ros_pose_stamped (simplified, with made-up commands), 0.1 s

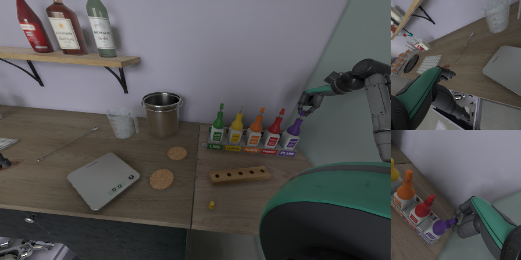R 280 -761 233, 3 -2 -100, 91 -42 3, 1, tips 11 35 124, 19 57 126, 7 45 63, -10 43 56, -22 41 51. L 572 207 154, 0 0 -100, -100 0 0, 96, tips 15 12 123, 21 -106 124, 4 -106 125, -13 -107 122, -28 -104 102. Base. Head -36 29. Camera 122 -53 473, 66 -51 -56, -58 -81 6
right_pose: {position: {x: 0.2800, y: -0.7612, z: 0.2331}, orientation: {x: 0.842, y: 0.539, z: 0.006, w: 0.017}}
right_gripper: {position: 0.0012}
right_thumb: {thumb_x: 0.0112, thumb_y: 0.0349, thumb_z: 0.1238}
right_index: {index_x: 0.0191, index_y: 0.0573, index_z: 0.1256}
right_middle: {middle_x: 0.0068, middle_y: 0.0449, middle_z: 0.0631}
right_ring: {ring_x: -0.0097, ring_y: 0.0431, ring_z: 0.0558}
right_little: {little_x: -0.0222, little_y: 0.0413, little_z: 0.0508}
left_pose: {position: {x: 0.5716, y: 0.2071, z: 0.1536}, orientation: {x: 0.707, y: -0.707, z: -0.001, w: 0.001}}
left_gripper: {position: 0.0960}
left_thumb: {thumb_x: 0.0151, thumb_y: 0.0120, thumb_z: 0.1231}
left_index: {index_x: 0.0211, index_y: -0.1057, index_z: 0.1242}
left_middle: {middle_x: 0.0040, middle_y: -0.1062, middle_z: 0.1253}
left_ring: {ring_x: -0.0126, ring_y: -0.1069, ring_z: 0.1215}
left_little: {little_x: -0.0281, little_y: -0.1044, little_z: 0.1022}
base: {forward: 0.0000, left: 0.0000, turn_left: 0.000}
head: {pan: -0.623, tilt: 0.504}

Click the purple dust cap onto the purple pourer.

right_pose: {position: {x: 0.2799, y: -0.7611, z: 0.2328}, orientation: {x: 0.842, y: 0.539, z: 0.006, w: 0.017}}
right_gripper: {position: 0.0031}
right_thumb: {thumb_x: 0.0112, thumb_y: 0.0329, thumb_z: 0.1238}
right_index: {index_x: 0.0170, index_y: 0.0578, index_z: 0.1253}
right_middle: {middle_x: 0.0062, middle_y: 0.0449, middle_z: 0.0632}
right_ring: {ring_x: -0.0098, ring_y: 0.0432, ring_z: 0.0557}
right_little: {little_x: -0.0219, little_y: 0.0413, little_z: 0.0507}
left_pose: {position: {x: 0.5716, y: 0.2071, z: 0.1534}, orientation: {x: 0.707, y: -0.707, z: -0.001, w: 0.001}}
base: {forward: 0.0000, left: -0.0001, turn_left: 0.000}
